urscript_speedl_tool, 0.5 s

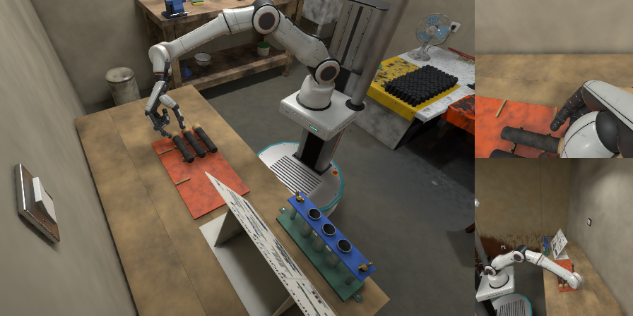R -234 696 786, 56 72 -40, -79 34 -50, 25, tips 21 34 177, 21 99 178, 9 62 106, -14 57 94, -31 56 85. Base. Camera 782, 2 74 67, 100 -3 0

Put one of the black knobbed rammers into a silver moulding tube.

speedl(in_tool([0.004, 0.001, 0.003, 0.00, 0.00, 0.00]), a=5)
rq_move(208)
set_thumb([0.000, 0.000, 0.000])
set_index([0.000, 0.000, 0.000])
set_middle([0.000, 0.000, 0.000])
set_ring([0.000, 0.000, 0.000])
set_little([0.000, 0.000, 0.000])
set_base([0.000, 0.000, 0.000])
